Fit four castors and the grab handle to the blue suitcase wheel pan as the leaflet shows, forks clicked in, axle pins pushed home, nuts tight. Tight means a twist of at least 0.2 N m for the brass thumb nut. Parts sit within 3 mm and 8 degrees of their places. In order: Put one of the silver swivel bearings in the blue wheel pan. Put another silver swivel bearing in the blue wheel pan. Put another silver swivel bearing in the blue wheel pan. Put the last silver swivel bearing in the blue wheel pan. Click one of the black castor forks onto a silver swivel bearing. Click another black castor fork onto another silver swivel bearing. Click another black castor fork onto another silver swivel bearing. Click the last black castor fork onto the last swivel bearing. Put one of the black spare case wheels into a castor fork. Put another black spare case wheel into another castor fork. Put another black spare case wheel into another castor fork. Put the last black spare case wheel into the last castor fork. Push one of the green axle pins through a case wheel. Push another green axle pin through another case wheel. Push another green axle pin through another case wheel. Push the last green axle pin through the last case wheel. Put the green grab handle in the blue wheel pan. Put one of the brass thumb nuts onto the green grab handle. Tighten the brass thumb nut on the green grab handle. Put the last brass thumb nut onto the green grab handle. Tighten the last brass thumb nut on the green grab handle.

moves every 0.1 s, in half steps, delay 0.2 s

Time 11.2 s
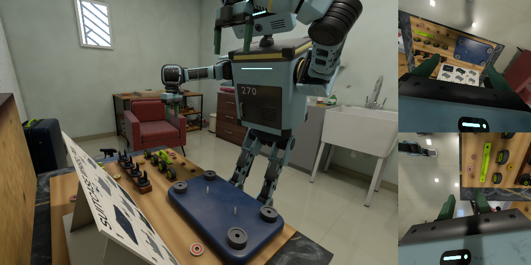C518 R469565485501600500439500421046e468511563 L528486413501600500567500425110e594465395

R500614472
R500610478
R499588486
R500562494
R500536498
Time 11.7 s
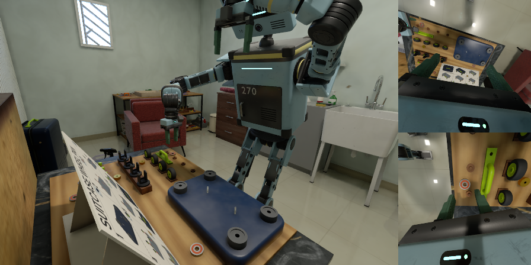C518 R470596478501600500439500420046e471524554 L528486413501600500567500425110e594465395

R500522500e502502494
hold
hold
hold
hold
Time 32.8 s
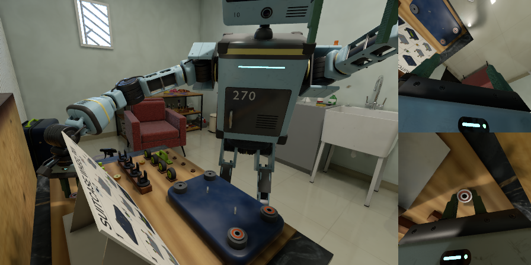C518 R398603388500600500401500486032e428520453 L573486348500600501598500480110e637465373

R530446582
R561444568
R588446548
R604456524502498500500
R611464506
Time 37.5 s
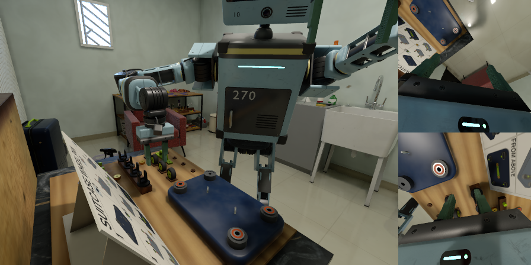C518 R460572395500600500413500451045e425511461 L573486348500600500598500480110e637465373

R380480525500518500500
R377496523500518500500
R377508523500518502500
R379522521500520502500
R383534521500520500500
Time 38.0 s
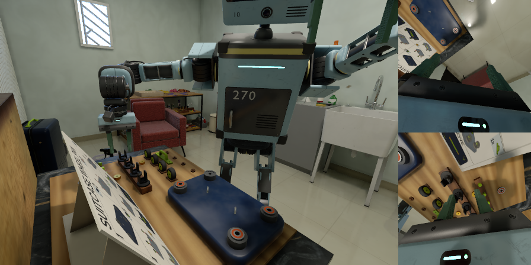C518 R430570401501600500406501465045e422503477 L573486348500600500598500480110e637465373

R389550518500518500500
R395564518500518502500
R409580513500516502500
R423588510500512500500e505530464
R448582508500508500500
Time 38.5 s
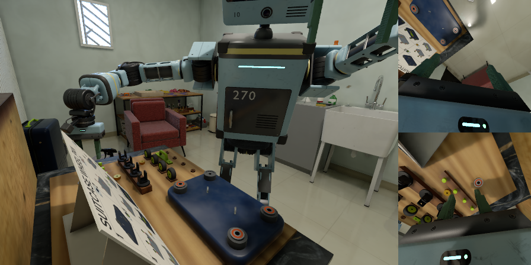C518 R398588406501600501401501483045e423506476 L573486348500600500598500480110e637465373

R472562502498504502500
R490544501
R498524498
hold
hold
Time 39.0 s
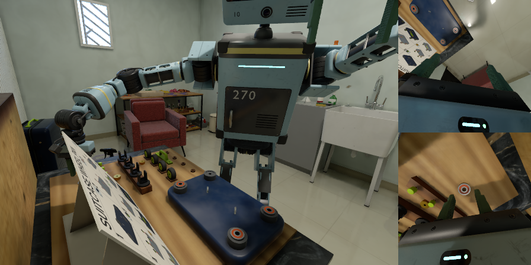C518 R392600407500600500401501486045e424512469 L573486348500600500598500480110e637464373

hold
hold
R500516500
R500532500
R502534500
R502524500
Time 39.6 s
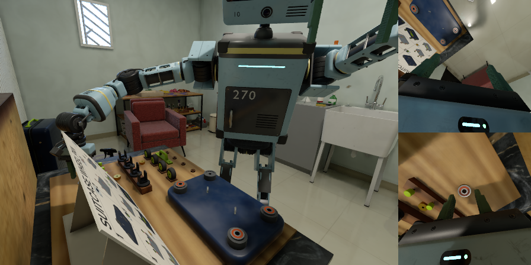C518 R392604407500600500401500486045e424514468 L573486348500600500598500480110e637464373

R500514500
R500508500
hold
hold
R500500500500500500484
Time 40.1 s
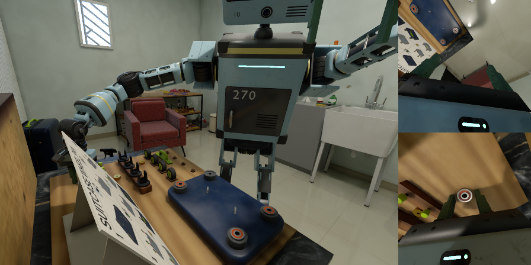C518 R392607407500600500401500486045e425516467 L573486348500600500598500480110e637464373

hold
hold
R500500500500500500497
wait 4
R506476500
R516450499500498500500
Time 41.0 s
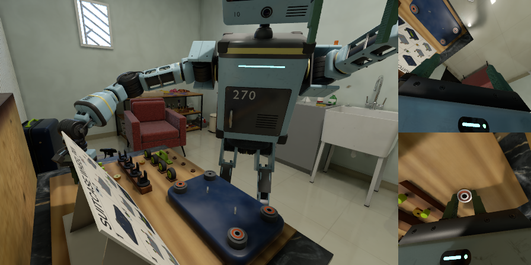C518 R392607407500600500401500486031e425516467 L573486348500600500598500480110e637464373

R544428501500492500500
R576422502500484500500
R598428503500480500500
R608440502502478500500
R616452501502476500500
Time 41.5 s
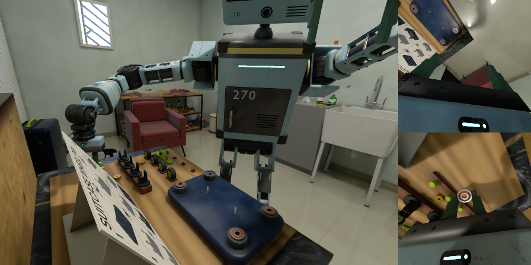C518 R407590407500600500403500476031e423506477 L573486348500600500598500480110e637464373

R622460501500474498500
R625468503500474498500
R625474503502476500500
R627480503502476500500
R629486502500476498500
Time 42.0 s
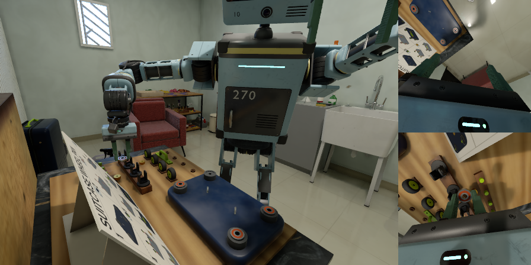C518 R440579408499600500411500454031e422503480 L573486348500600500598500480110e637464373

R627492503500476498500e503522454
R627496503502476498500
R626500501502476500500
R629504502500476500500
R627510503500476498500
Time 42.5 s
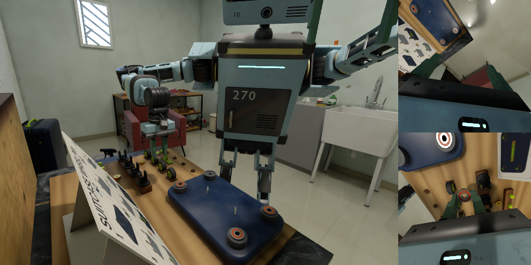C518 R478577408499600501426500433031e424512465 L573486348500600500598500480110e637464373

R625516503502476498500
R623522503502478498500e557558399
R614528501500484500500e563556407
R586532500500492500500e557548436
R556534502500496498500
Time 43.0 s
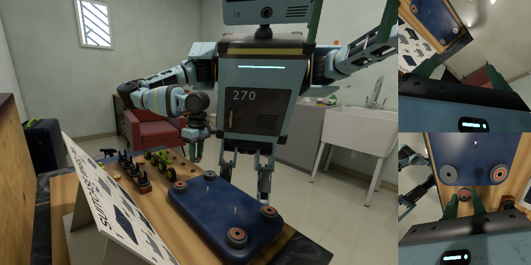C518 R508582409500600501439500421031e437528439 L573486348501600500598500480110e637465373

R526526502
R508520501
hold
hold
R498500500
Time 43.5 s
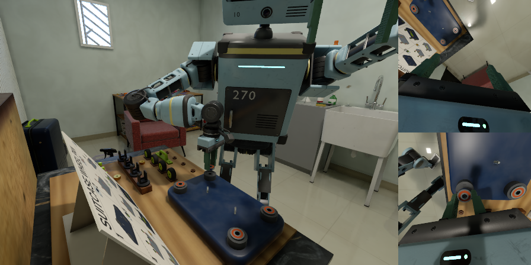C518 R516588409501600501440501420031e443533435 L573486348500600500598500480110e637464373

hold
R500502500
R500512498
R502524498
R502524500
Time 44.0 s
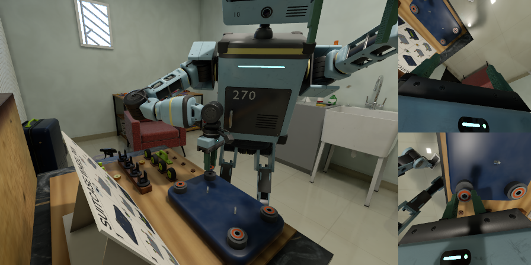C518 R516590409501600501440501420031e443534436 L573486348500600500598500480110e637464373

R500516500
R500510500
R500506500
hold
hold
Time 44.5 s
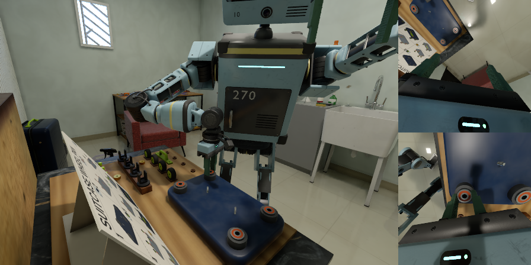C518 R516593409501600501440501420031e443536437 L573486348500600500598500480110e637464373

R500500500500500500515
hold
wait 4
R498498500
R494486500
R484470499
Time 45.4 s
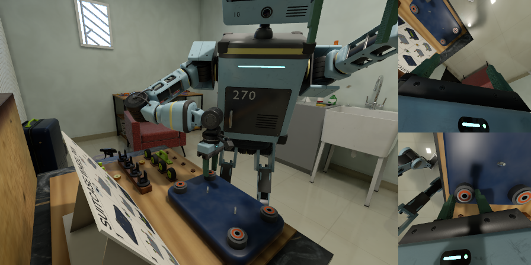C518 R516593409501600501440501420046e443535437 L573486348500600500598500480110e637464373

R453464493500506500500
R423468490500510500500
R401476489500512500500
R393482488500514500500
R389488486500514502500
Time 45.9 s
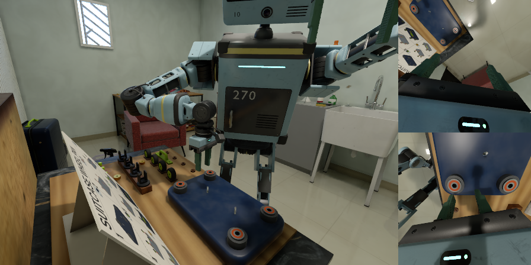C518 R504586407501600501436501423046e433526446 L573486348500600500598500480110e637464373

R389492486500514502500
R389494486500514500500
R389496486500514500500
R393500486500514500500
R401506487500512500500e490472533
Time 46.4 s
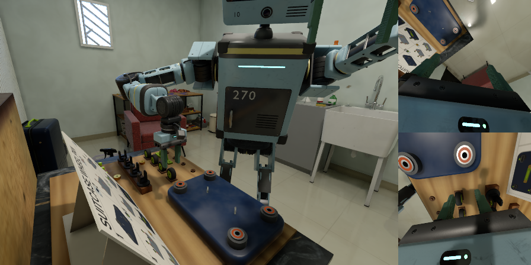C518 R470583403501600501426501433046e425514464 L573486348500600500598500480110e637464373

R425514492500508500500e494480521
R454518495
R478520498
R494516498
R500510500
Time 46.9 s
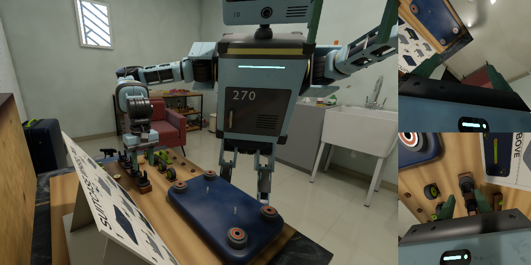C518 R453587401501600501422501438046e423510469 L573486348500600500598500480110e637465373

hold
hold
hold
R500510500
R500522500
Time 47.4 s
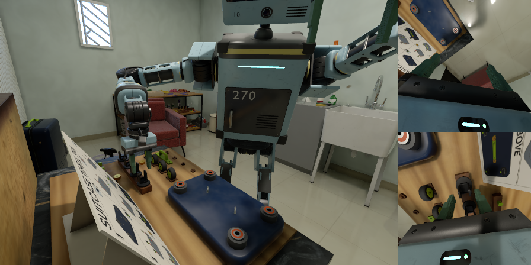C518 R453588401501600501422501438046e423511469 L573486348500600500598500480110e637465373

R500536500
R500546500
R498544500
R500530500
R500516500498500502500
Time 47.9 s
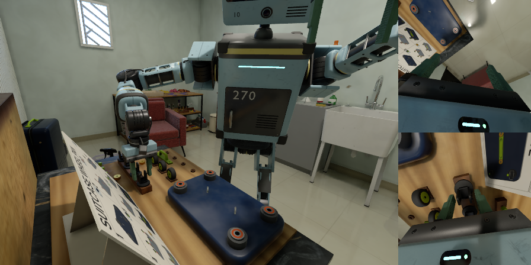C518 R452599401501600501422501438046e424514467 L573486348500600500598500480110e637465373

R500508500
hold
hold
R500500500500500500460
R500500500500500500460
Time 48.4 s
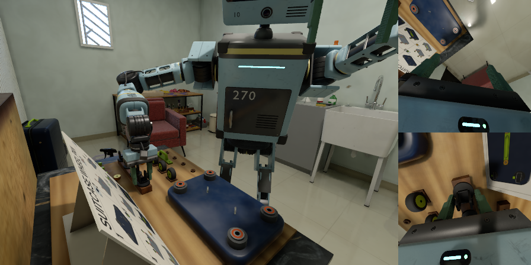C518 R453600401500600500422500438043e425515467 L573486348500600500598500480110e637465373

R500500500500500500464
hold
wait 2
R500480500
R502456498
R511432491
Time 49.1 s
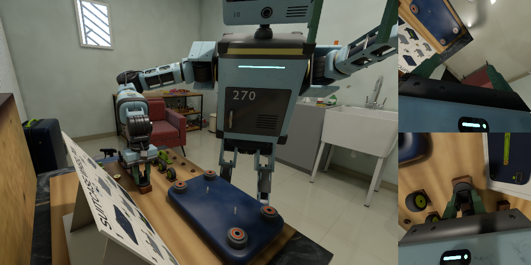C518 R453599401500600500422500438031e424515467 L573486348500600500598500480110e637465373

R527420480
R549422458
R572434440
R583450430e525516408
R589462425
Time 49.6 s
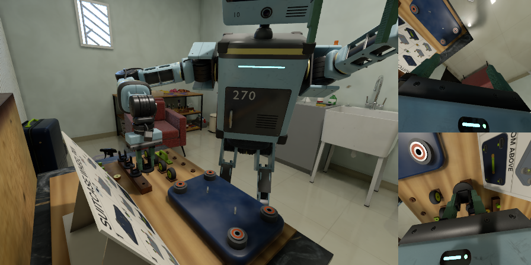C518 R463580393500600500422500438031e425514460 L573486348500600500598500480110e637465373

R591472423
R593482423
R592488421
R595494423
R595500423
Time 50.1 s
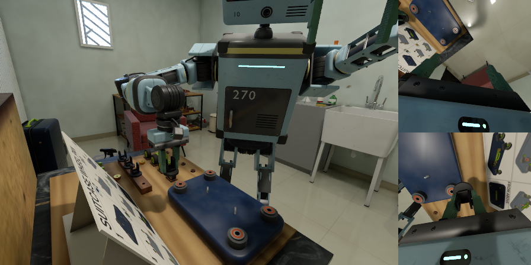C518 R490572370499600501422500438031e439519432 L573486348500600500598500480110e637464373

R593504423
R593510423
R591516423
R591522423
R585528427
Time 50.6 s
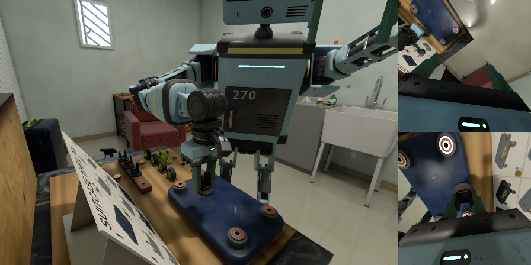C518 R513574351499600501422500438031e462521409 L573486348500600500598500480110e637464373

R562534447
R538532467498500498500
R515526485
R504520494
hold
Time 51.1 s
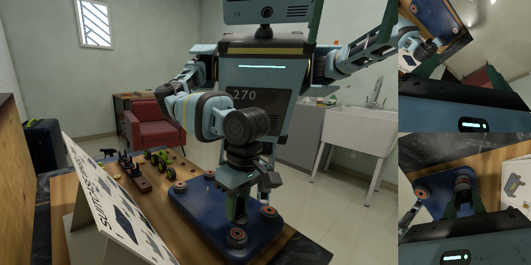C518 R527581338499600500422500438031e482523401 L573486348500600500598500480110e637464373

R500504500
hold
hold
R498508500
R498516500
R500516500
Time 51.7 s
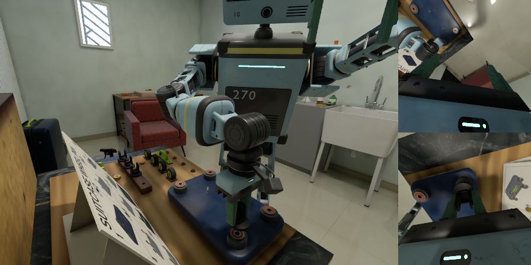C518 R527583338500600500422499438031e482523401 L573486348500600500598500480110e637464373

R500514500
R500518500
R500524500
R500526500
R500526500
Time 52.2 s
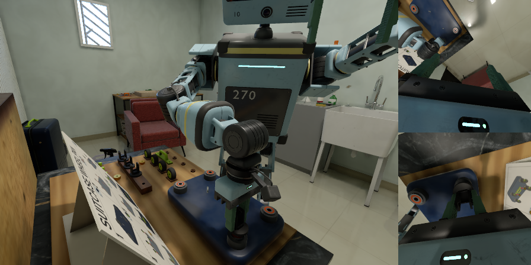C518 R527589338500600500422500438031e483526401 L573486348500600500598500480110e637464373

R500522500
R500528500
R500532500
hold
R500534502
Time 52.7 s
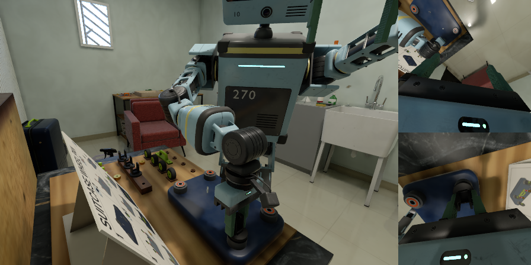C518 R527591338500600499422499438031e484526402 L573486349500600500598500480110e637464373

R500530500
R500522500
R500512500
R500504500
R500500500
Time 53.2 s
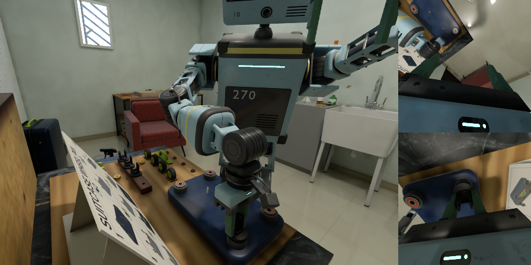C518 R527591338500600499422499438031e484527402 L573487348500600501598500480110e637465373

R500498500
hold
hold
hold
R500498500502500500514
hold
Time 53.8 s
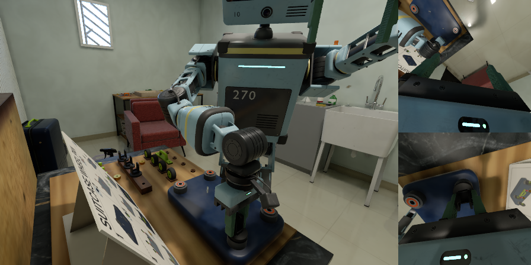C518 R527591338500600499422499438031e483527402 L573486348500600500598500480110e637464373

hold
hold
R500498500
R500480500
R500460500
R500436500
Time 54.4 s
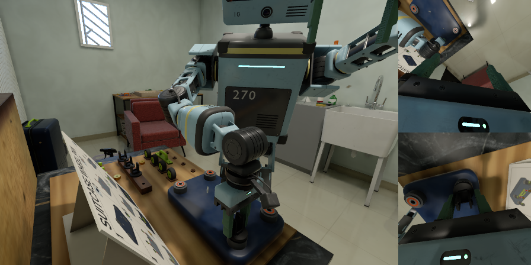C518 R527589338500600500422500438045e483525401 L573486348500600500598500480110e637464373

R500424500500500500500
R500428500498500500500
R500448502
R502474502
R500492500
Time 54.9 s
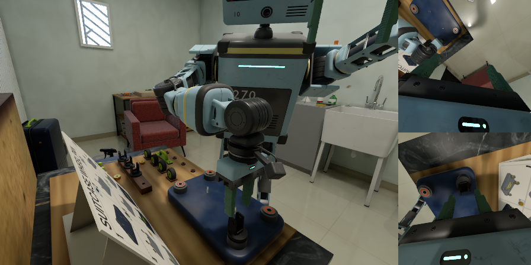C518 R527572338500600499422499438045e480518400 L573486348500600500598500480110e637464373

hold
hold
hold
B500503495
B500509488
B499516479
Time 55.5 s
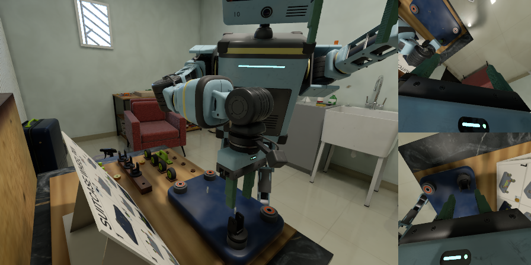C518 R526570338500600499421499439045e480517400 L572486348501600500598500479110e637464372

B499522471
R504500500 B499526464
B500530459
B500533455
B500534453
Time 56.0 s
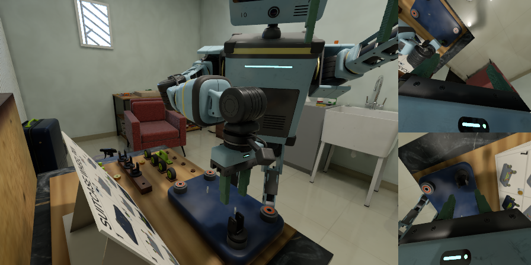C518 R523570342500600499414499449045e484517408 L569486346501600500594500467110e637464363

B500534453
B500534454
B500532456
B500529460
B500524467
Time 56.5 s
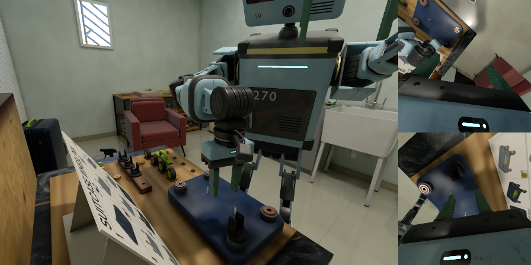C518 R519570347499600499407499463045e492517420 L566486343501600500588500452110e634464348

B499519474
B499513481
B500507490
hold
hold
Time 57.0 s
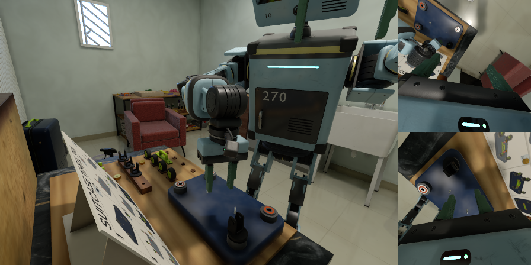C518 R518570350499600500404499472045e496517425 L563486342500600500583500444110e632464340

hold
hold
hold
hold
hold
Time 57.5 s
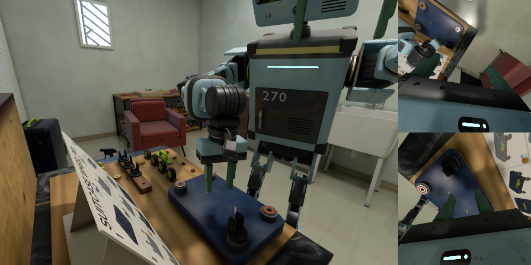C518 R517570350499600500404499472045e496517425 L563486342501600500583500444110e632464340

hold
R483504515
R462508533500498500500
R436514553500494500500
R419516568500488500500
R409516577500486500500
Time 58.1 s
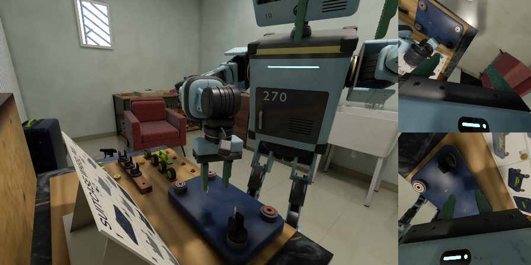C518 R510572356499600500405499470045e490519431 L563486342500600500583500444110e632464340

R410516579500486500500
R408516579500486500500
R410514579502486500500
R410514579502486500500
R408514579500484500500
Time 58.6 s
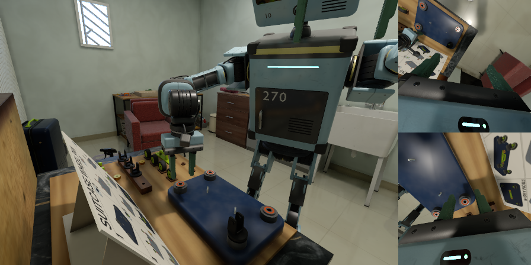C518 R485576378499600500410499457045e475519455 L563486342500600500583500444110e632464340

R408512579500484500500
R410512579500486500500
R408512579500486500500
R410514579502486500500
R411518577502488500500
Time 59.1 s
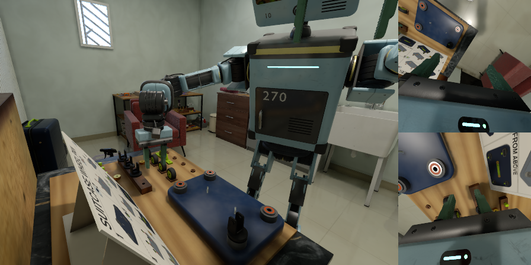C518 R462580397500600499416499446045e469517476 L563486342500600500583500444110e632464340

R415520573500490500500
R436524555500492500500
R461528535
R481524515
R494516504
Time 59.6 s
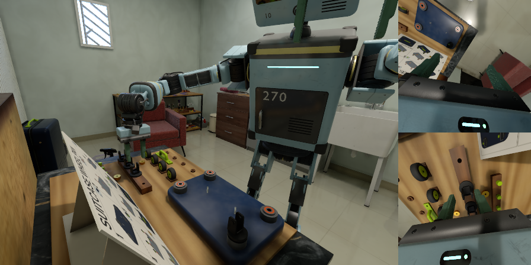C518 R441586416500600500422500438045e468516487 L563486342501600500583500444110e632464340

R500508498
hold
R500500500
hold
R500502500
R500510500
R500522500
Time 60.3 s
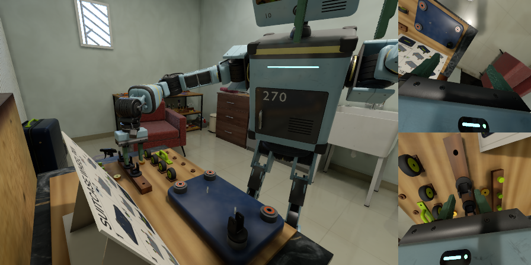C518 R440588416500600500422500438045e468517487 L563486342501600500583500444110e632464340

R500536500
R500546500
R502544500
R500532500
R500518500
